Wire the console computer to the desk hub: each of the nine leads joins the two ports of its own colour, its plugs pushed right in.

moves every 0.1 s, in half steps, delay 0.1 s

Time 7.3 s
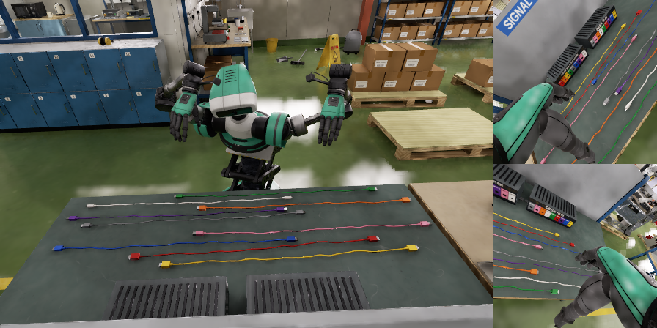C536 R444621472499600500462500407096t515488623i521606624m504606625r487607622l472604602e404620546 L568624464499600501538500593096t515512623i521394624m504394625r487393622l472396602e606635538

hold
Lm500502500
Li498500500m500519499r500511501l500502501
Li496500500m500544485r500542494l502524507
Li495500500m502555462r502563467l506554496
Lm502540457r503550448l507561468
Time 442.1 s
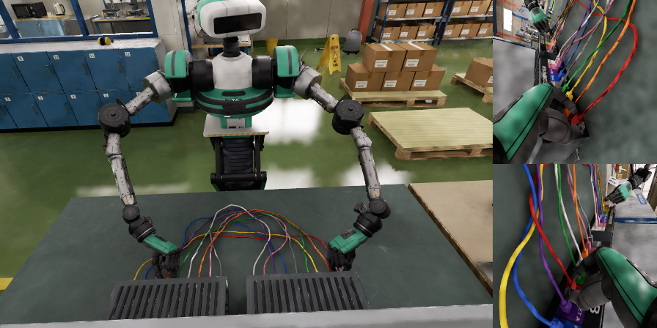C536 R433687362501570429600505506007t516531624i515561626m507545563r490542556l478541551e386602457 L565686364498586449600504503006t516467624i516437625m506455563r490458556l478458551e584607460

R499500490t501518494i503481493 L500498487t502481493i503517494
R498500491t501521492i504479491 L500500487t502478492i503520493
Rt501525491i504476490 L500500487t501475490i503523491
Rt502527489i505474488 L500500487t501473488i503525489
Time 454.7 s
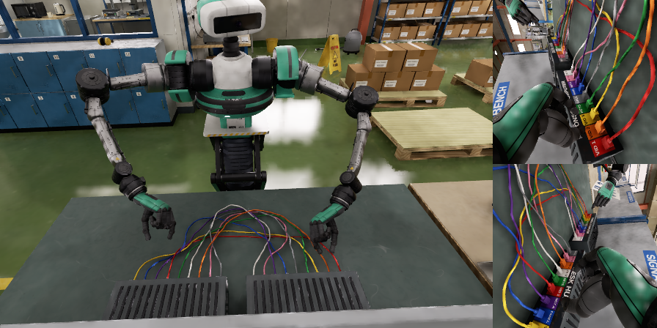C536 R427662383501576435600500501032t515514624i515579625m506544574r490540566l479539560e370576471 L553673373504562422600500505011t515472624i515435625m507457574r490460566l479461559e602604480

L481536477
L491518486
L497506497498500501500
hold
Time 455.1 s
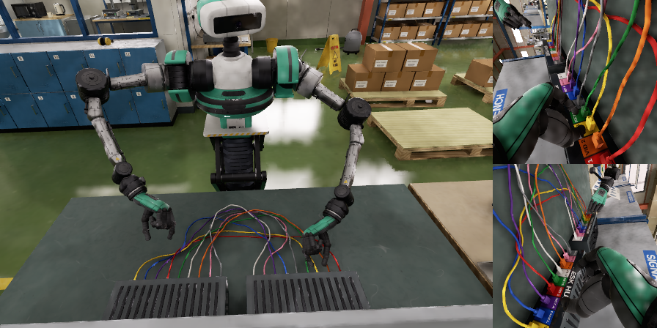C536 R427662383501576435600500501032t515514624i515579625m506544574r490540566l479539560e370576471 L547680368501559419600499501011t515472624i515435625m507457574r490460566l479461559e597612476

hold
hold
hold
L502514499t500497500i500502500
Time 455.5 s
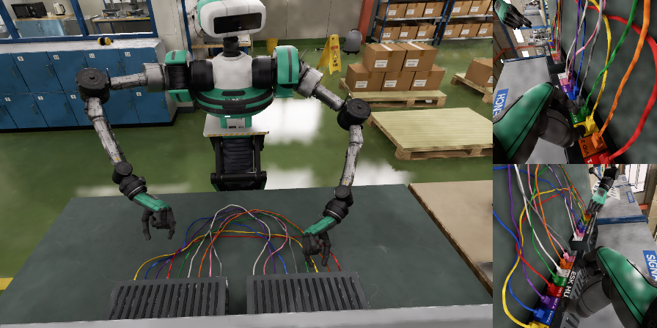C536 R427662383501576435600500501032t515514624i515579625m506544574r490540566l479539560e370576471 L548680368501559419600500501011t515472624i515435625m507457574r490460566l479461559e597613476

L503528497t501489497i501509497m500500499r500500499l500500499
L502532499t500497499i500502499m499500500r500499500l501500500
L502526499t501490497i501509497m500500498r500500498l500500499
L500516500t501485495i502515495m500500497r500500497l500500497
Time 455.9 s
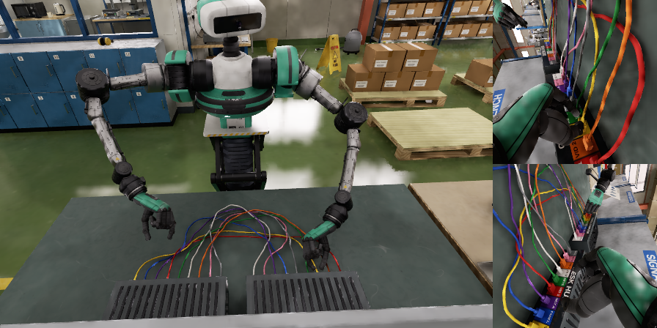C536 R427662383501576435600500501032t515514624i515579625m506544574r490540566l479539560e370576471 L548685368501559419600500501002t516466623i516440624m506457574r490459566l479461559e594616476

L500506500t502480493i503519493m500500497r500500497l501500497
Lt499509503i498491503m500500502r500500502l500500502
Lt500503501i500496501r500500502l500500502
Lt500498500i500502500m500499499r500499499l500499499
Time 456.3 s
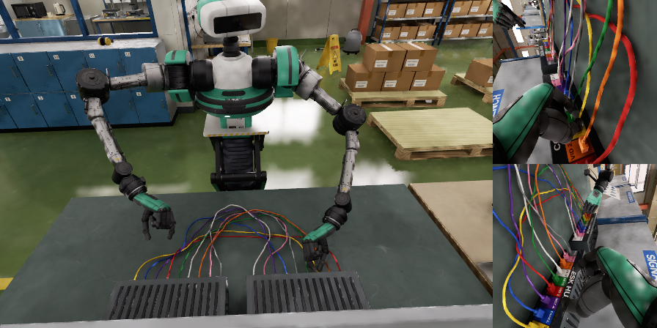C536 R427662383501576435600500501032t515514624i515579625m506544574r490540566l479539560e370576471 L548687368501559419600500501000t516462623i516444624m506457572r490460564l479461558e593618476

Lt499506501i499495501m500500501r500500501l500500501
hold
Li499492502m500500502l500500502
Lt500503501i499497501l501500501
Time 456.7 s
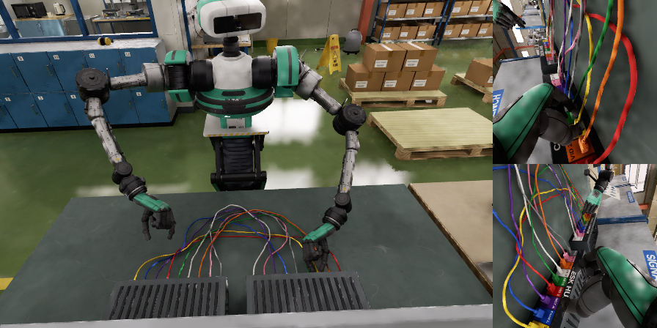C536 R427662383501576435600500501032t515514624i515579625m506544574r490540566l479539560e370576471 L548687368501559419600500501005t515468624i515439625m506457574r490460566l478461559e593618476

Lt501498500i500501500
Lt501495500i501505500
L500498500t500495500
Lt500496500i500505500
Lt500496500i500505500
